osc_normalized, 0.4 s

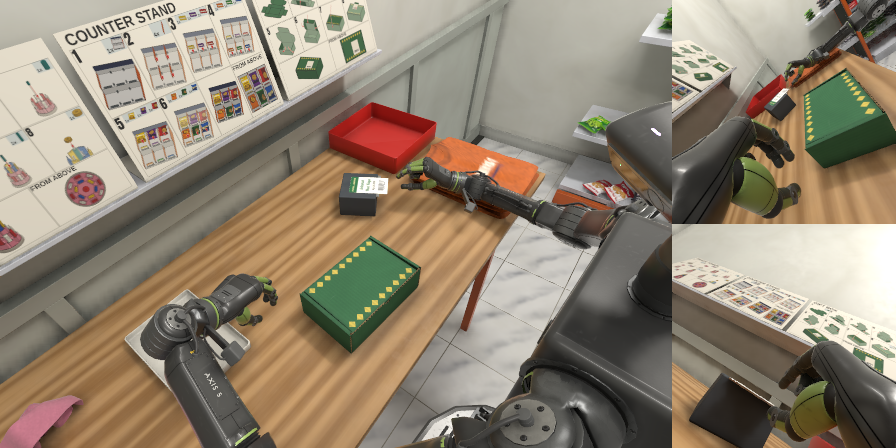R 619 -327 89, 76 53 -38, 30 23 93, 13, tips 15 27 124, 15 66 125, 6 43 74, -10 40 66, -22 39 60. L 535 256 156, 8 -34 -94, -20 92 -34, 26, tips 15 -26 124, 24 -67 126, 6 -67 125, -10 -41 65, -22 -39 59. Base. Camera 94 445 816, 53 -49 -70, -72 -69 -6

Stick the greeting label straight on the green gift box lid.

[0.030, 0.033, -0.022, 0.006, 0.001, 0.004, 0.73, 0.000, 0.000, 0.000, 0.000, 0.000, 0.000, 0.000, 0.000, 0.000, 0.000, 0.000, 0.000, 0.000, 0.000, 0.000, -0.005, 0.001, 0.002, 0.000, 0.000, 0.000, 0.47, 0.000, 0.000, 0.000, 0.000, 0.000, 0.000, 0.000, 0.000, 0.000, 0.000, 0.000, 0.000, 0.000, 0.000, 0.000, 0.000, 0.000, 0.000]
